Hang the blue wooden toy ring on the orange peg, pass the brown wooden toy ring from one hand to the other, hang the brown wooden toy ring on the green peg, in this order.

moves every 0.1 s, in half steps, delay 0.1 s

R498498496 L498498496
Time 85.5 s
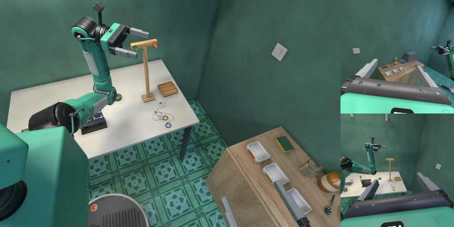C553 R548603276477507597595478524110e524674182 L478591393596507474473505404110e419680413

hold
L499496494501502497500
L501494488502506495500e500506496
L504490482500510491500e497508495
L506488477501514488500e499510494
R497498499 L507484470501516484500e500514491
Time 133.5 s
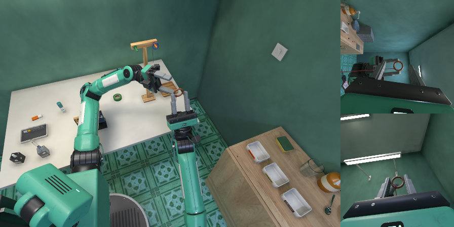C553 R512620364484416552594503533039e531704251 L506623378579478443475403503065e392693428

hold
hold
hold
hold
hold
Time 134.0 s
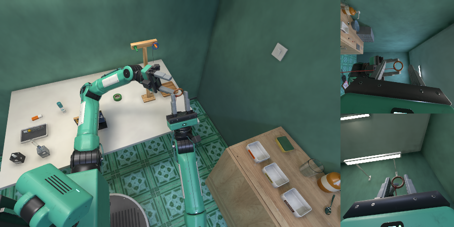C553 R512620364484416552594503533039e531704251 L506623378579478443475403503065e392693428

hold
hold
hold
hold
hold
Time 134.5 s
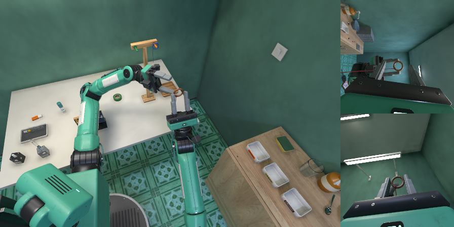C553 R512620364484416552594503533039e531704251 L506623378579478443475403503065e392693428

hold
hold
hold
hold
hold
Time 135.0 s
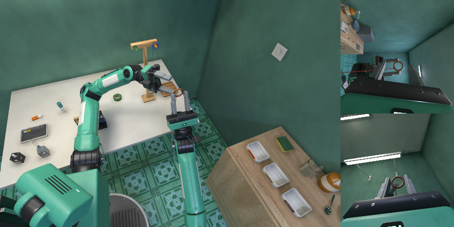C553 R512620364484416552594503533039e531704251 L506623378579478443475403503065e392693428

hold
L509488478
L522478460
L526478449
L520482452
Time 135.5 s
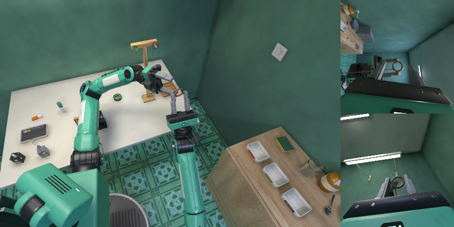C553 R512620364484416552594503533039e531704251 L509621373579478443475403503065e394686428

L515488459499500498500
L511492468
L504496482
L498496492
hold
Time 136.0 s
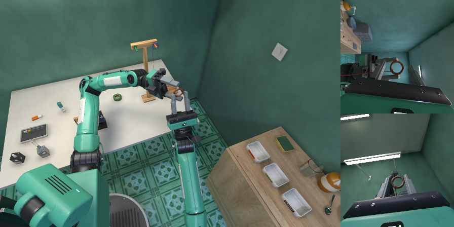C553 R512620364484416552594503533039e531704252 L512619365579477443474403504065e396680427

L497498495500500500460
L498498496500500500460
L498498496500500500460
L496496497500500500460
hold
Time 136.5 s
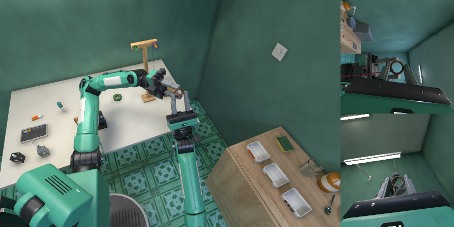C553 R512620364484416552594503533039e531704252 L512619365579477443475403504039e396680427

hold
L498498496
hold
hold
hold
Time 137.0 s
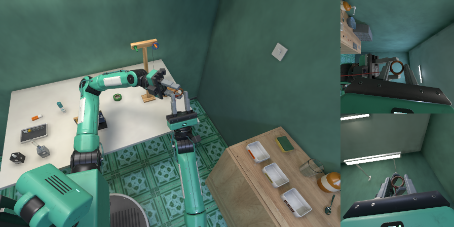C553 R512620364484416552594503533039e531704252 L512619365579477443475403504039e396680427

hold
L496496497
hold
hold
R498500496500500500521 L496496497
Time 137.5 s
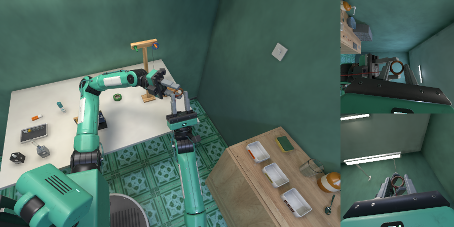C553 R512619364484416552594503533039e531704252 L512619365579477443475403504039e396680427

hold
hold
hold
R502506486
R507522465
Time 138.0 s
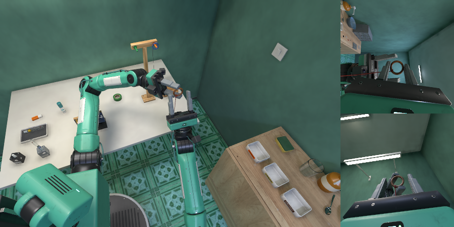C553 R512620363485416552594503533060e532705251 L512618365579477443474403504039e396680427

R515540445 L499502507506494504500
R521552431 L498508528518486509500
R523556426499498498500 L491514545524478512500
R521556427 L485520550525474514500
R517552433502500499500 L482524548525474514500
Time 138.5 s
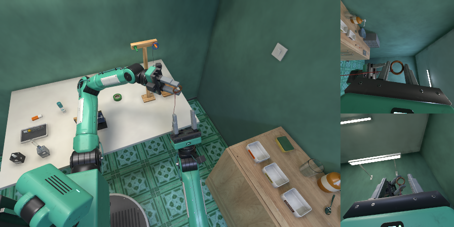C553 R518634347484416553594503533060e537716233 L511622374588491453483402486039e393681426

R518546442 L481528546526474516500
R512530458 L479528542526474516500
R505512479 L478526540526474516500
L477524539526474516500
R497498499 L477524539526476516500
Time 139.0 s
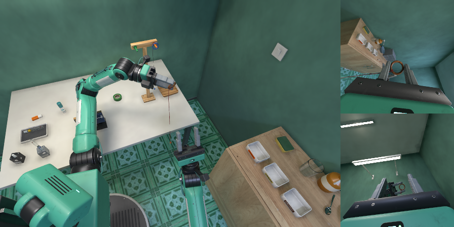C553 R521641338484416552594503533060e538721223 L506630386596513475502408461039e390685427

L478522536526476516500
L477522534526476516500
L477522534526476516500
R498498496 L477520534526476516500
L477520534526476516500
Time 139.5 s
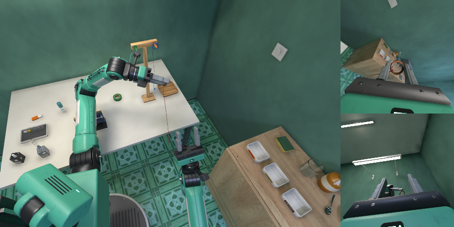C553 R521641338484416552594503533060e538721223 L500636396596529502525421444039e388684426

L475518535526476516500
L475518535526476516500
L474518533526476516500
L474518533528476515500
L474516533528476515500
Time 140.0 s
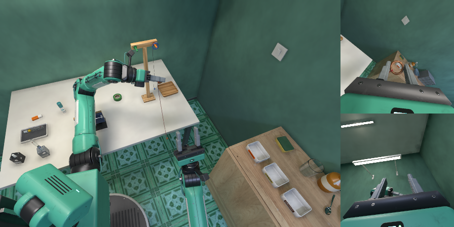C553 R521641338484416552594503533060e538721223 L494642406587538530548441435039e387683426

L474516533526476516500
L473514531526476516500
L473514531526476516500
L472514532526476516500
L472514532526476516500
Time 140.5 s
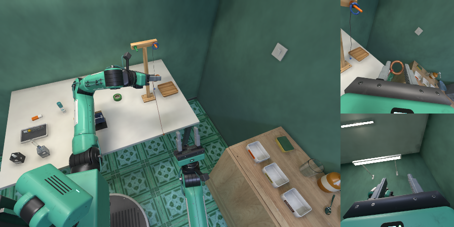C553 R521641338484416552594503533060e538721223 L487647416572539558569466437039e387681425

L472512532528476515500
L472512532528476515500
L469510531528478515500
L469510531526478516500
L469510531526476516500
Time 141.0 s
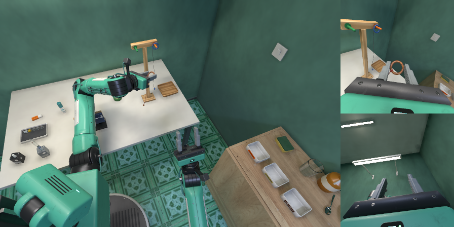C553 R521641338484416552594503533060e538721223 L480651425552531580585491448039e387684426

L471508531528476515500
L469508531528476515500
L469508531528478515500
L467506532528478515500
L467504532527476513500
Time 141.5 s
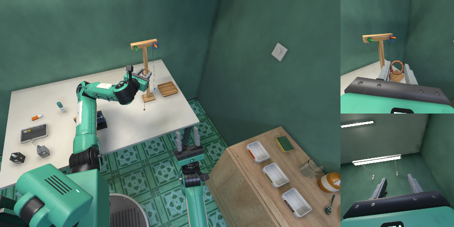C553 R521641338484416552594503533060e538721223 L472653435531514594593515467039e390693428

L465504533527476513500
L466502535530476514500e522586504
L464498536530478514500e517586498
L463492537530476514500
L496498497500500500500
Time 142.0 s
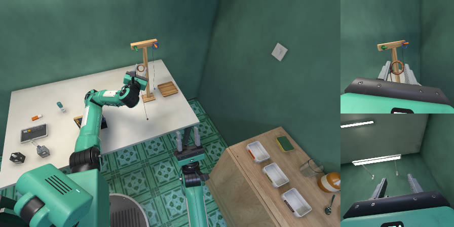C553 R521641338484416552594503533060e538721223 L466654442515498599595528486039e394708429

hold
hold
hold
hold
L497498499500500500500
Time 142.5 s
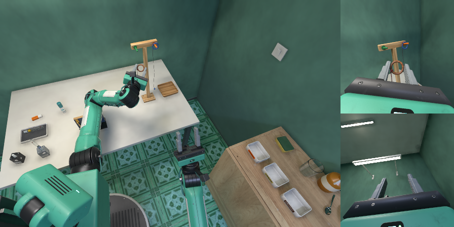C553 R521641338484416552594503533060e538721223 L466653442515497599595529486039e394708428

hold
hold
hold
hold
hold
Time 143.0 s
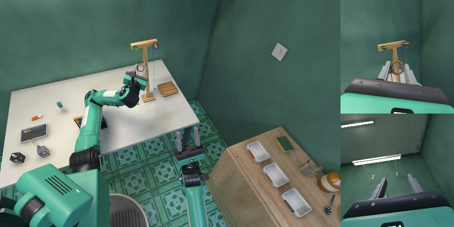C553 R521641338484416552594503533060e538721223 L466654442515497599595529487039e394708428

hold
hold
hold
hold
hold
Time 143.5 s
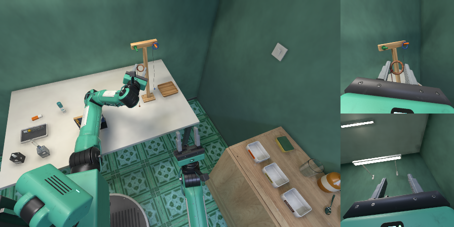C553 R521641338484416552594503533060e538721223 L466653442515498599595529487039e394708428

hold
hold
hold
hold
hold
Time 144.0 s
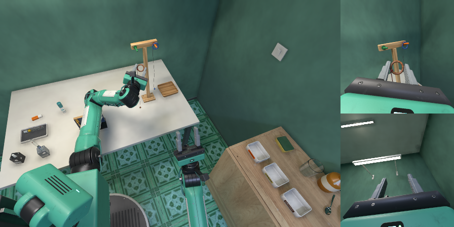C553 R521641338484416552594503533060e538721223 L466653442515498599595529486039e394708428

hold
hold
hold
hold
hold
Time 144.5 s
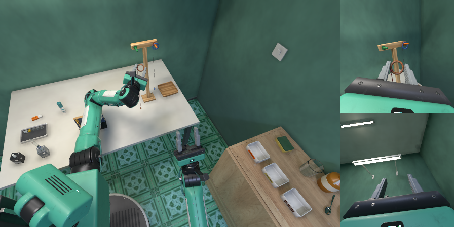C553 R521641338484416552594503533060e538721223 L466653442515498599595529486039e394708428

hold
hold
hold
hold
hold
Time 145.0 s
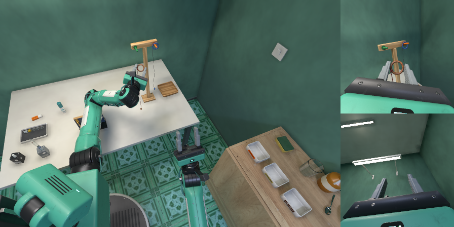C553 R521641338484416552594503533060e538721223 L466653442515498599595529486039e394708428

hold
hold
hold
hold
hold
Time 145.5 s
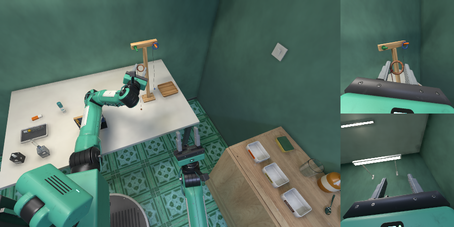C553 R521641338484416552594503533060e538721223 L466653442515498599595529486039e394708428

hold
hold
hold
hold
hold
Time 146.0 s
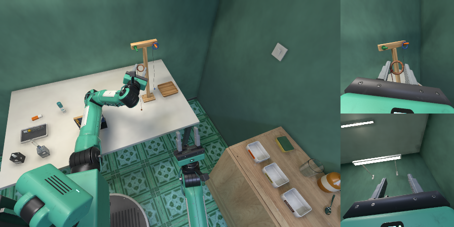C553 R521641338484416552594503533060e538721223 L466653442515498599595529486039e394708428

hold
hold
hold
hold
Le491494500
hold
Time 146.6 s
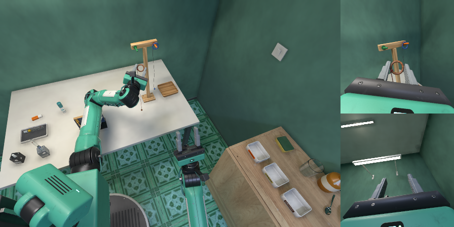C553 R521641338484416552594503533060e538721223 L466653442515498599595529486039e393707428

Le490486498
hold
Re499500503 L498498496e490488498
Le490488498
hold
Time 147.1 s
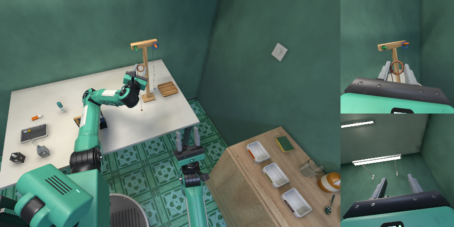C553 R521641338484416552594503533060e538721223 L466654442515498599595529486039e391704428

hold
Le496494500
hold
hold
Re500500500 Le495492498
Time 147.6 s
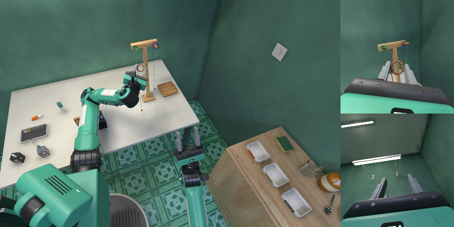C553 R521641338484416552594503533060e538721223 L466654442515498599595529486039e390703428

hold
hold
hold
Re501498502 Le495492498
hold
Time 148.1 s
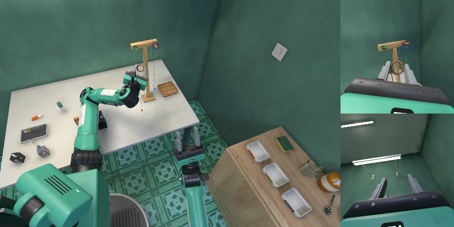C553 R521641338484416552594503533060e538721223 L466654442515498599595529486039e389702428

hold
hold
hold
hold
hold
L503496496
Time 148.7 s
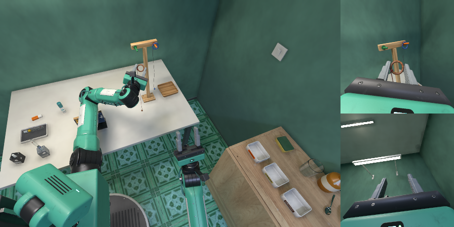C553 R521641338484416552594503533060e538721223 L466654442515498599595529486039e388701428

L510496493502502499500
L519498488503504501500
L526498485503506501500
L533496481501508502500
L537496477503510501500
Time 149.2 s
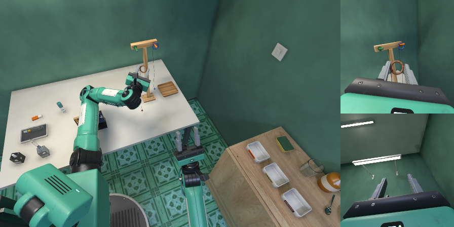C553 R521641338484416552594503533060e538721223 L472653439519496598594529483039e391698428

L542496472503510501500
L544494471503510501500e522464500
L545492470503510501500e520452499
L543490469504510500500e516448496
L541494470505508502500e512442494
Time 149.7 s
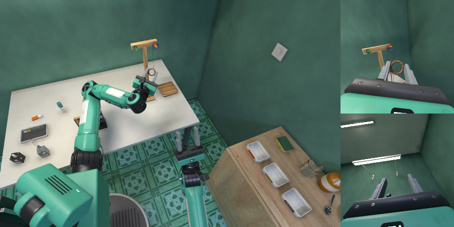C553 R521641338484416552594503533060e538721223 L484652432527493596592531476039e397687428

L534494474505506502500e507442492
L525492478504504500500e504438487
L517492485504502500500e494434483
L506492495505498502500e485432479
L491492505505494502500e477438476
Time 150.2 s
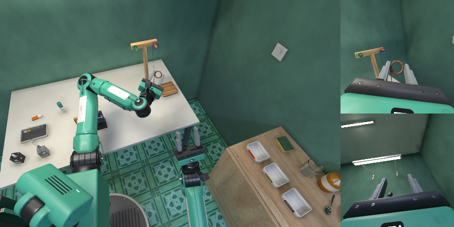C553 R521641338484416552594503533060e538721223 L490651428529489595591533476039e396671424

L480494514505492502500e469446475
L471494522505490502500e464452473
L460494527505488502500e460458471
L455496530503486501500e459464472
L448496531503486501500e459470472
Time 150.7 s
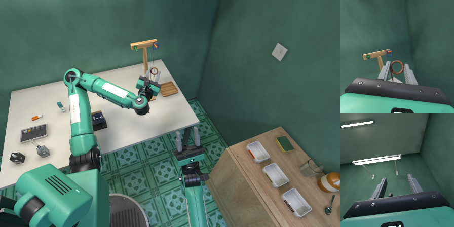C553 R521641338484416552594503533060e538721223 L482650435520485597593535486039e385659417

L447498532503484501500e460474473
L444498531504484503500e459476472
L446500530503486501500e460478471
L448500526503488501500e464482473
L453500522501488502500e470486477
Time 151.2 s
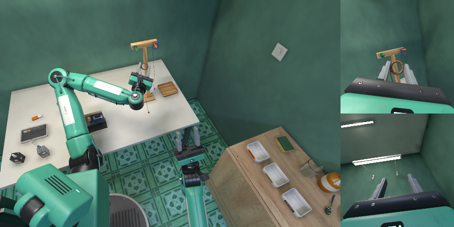C553 R521641338484416552594503533060e538721223 L468651444508482598593536499039e373653410

L460500518501490502500e478490482
L467500515503492501500e482492487
L475500508e487494488
L486500503500496500500
L493498499
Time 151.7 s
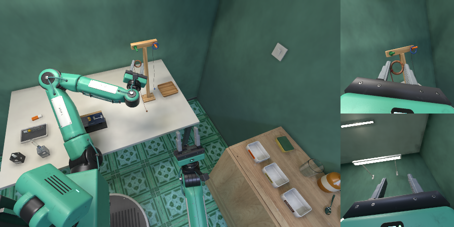C553 R521641338484416552594503533060e538721223 L460651448502481598593537505039e368651405

hold
hold
hold
hold
hold
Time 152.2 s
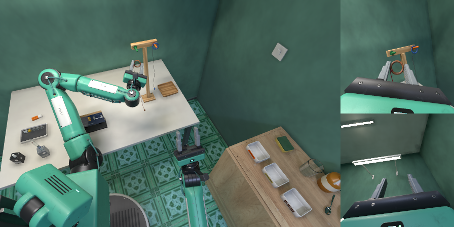C553 R521641338484416552594503533060e538721223 L460651448501482598593537506039e368651406

hold
hold
hold
hold
hold
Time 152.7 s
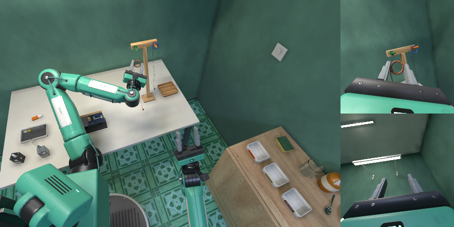C553 R521641338484416552594503533060e538721223 L460651448501482598593537506039e368651406

hold
hold
hold
hold
L501482511
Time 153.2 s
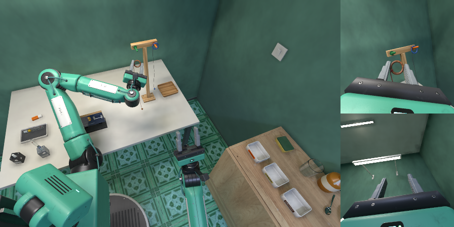C553 R521641338484416552594503533060e538721223 L460651448501482598593537506039e368651406

L506468524
L506462533
L504462534
L497470538
L489480539
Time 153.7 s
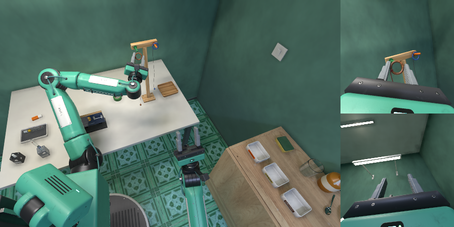C553 R521641338484416552594503533060e538721223 L461644457501482598593537506039e368650405

L484492539
L481500539
L484506531
L488510520
L493508508
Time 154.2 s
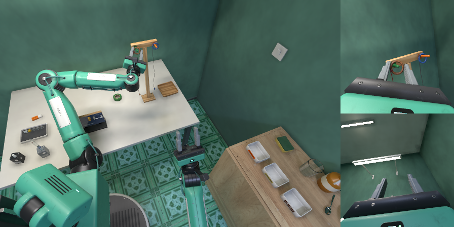C553 R521641338484416552594503533060e538721223 L458644467501481598593537506039e365652404

hold
hold
hold
hold
hold
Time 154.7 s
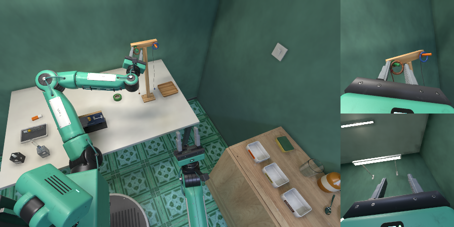C553 R521641338484416552594503533060e538721223 L458645467501482598593537506039e365652404

hold
hold
hold
hold
hold
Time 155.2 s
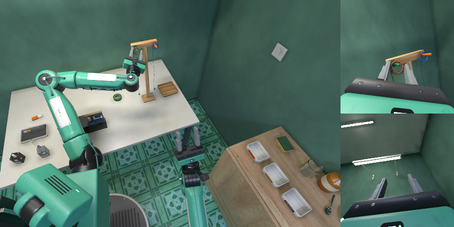C553 R521641338484416552594503533060e538721223 L458645467501482598593537506039e365652404

hold
hold
hold
hold
hold
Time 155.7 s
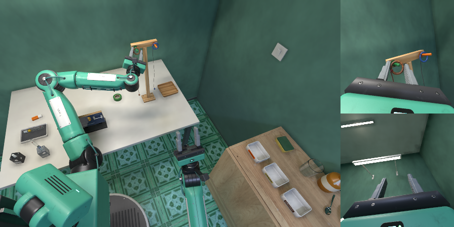C553 R521641338484416552594503533060e538721223 L458645467501482598593537506039e365652404

hold
hold
L498496496500500500521
hold
hold
